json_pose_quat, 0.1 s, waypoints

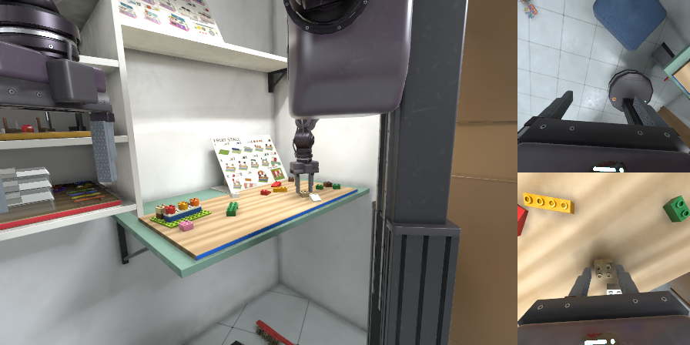R 112 -485 44, 0 0 -100, -90 -43 0, 46. L 347 350 259, 0 0 -100, 0 -100 0, 110. Base. Camera 100 560 308, 19 -97 -17, -98 -19 -4
{"right": {"position": [0.112, -0.485, 0.044], "rotation": [0.001, -0.844, 0.536, -0.001], "gripper": 0.046}, "left": {"position": [0.347, 0.350, 0.259], "rotation": [0.001, 1.000, 0.000, -0.001], "gripper": 0.110}, "base": [0.000, 0.000, 0.000]}

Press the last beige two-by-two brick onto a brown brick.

{"right": {"position": [0.112, -0.486, 0.034], "rotation": [0.002, -0.845, 0.534, 0.000]}, "left": {"position": [0.347, 0.350, 0.260]}, "base": [0.000, 0.000, -0.001]}
